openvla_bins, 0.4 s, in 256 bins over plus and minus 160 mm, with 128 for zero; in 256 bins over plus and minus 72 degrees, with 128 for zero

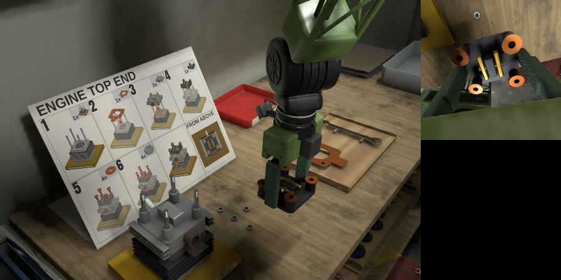R 139 89 755, 1 84 54, 68 -39 61, 85. Base. Camera 614, -1 -84 -54

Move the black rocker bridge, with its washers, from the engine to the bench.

138 146 144 128 128 128 185 128 128 128
